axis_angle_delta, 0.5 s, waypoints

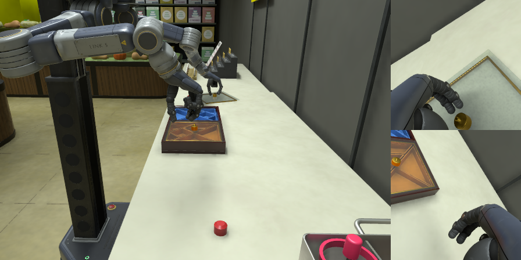R 373 -396 199, -7 -5 -100, 82 57 -9, 36, tips 15 21 124, 24 72 125, 6 72 125, -10 40 66, -22 39 60. L 503 558 35, 5 2 -100, -93 -37 -5, 36, tips 15 -21 125, 24 -72 125, 6 -72 125, -10 -41 66, -21 -39 60. Base. Camera 426 -1132 445, -2 93 -36, 100 3 1

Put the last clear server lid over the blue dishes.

right position: 0.0 0.0 0.0; thumb: 0.0 0.0 0.0; ring: 0.0 0.0 -0.1; little: 0.0 0.0 0.0
left position: -0.1 0.0 -0.6; gripper: 3.0; thumb: 0.0 -0.6 0.0; index: 0.0 0.4 0.0; middle: 0.0 0.4 0.0; ring: 0.0 0.0 -0.1; little: 0.0 0.0 0.0
base: 0.0 0.0 0.0
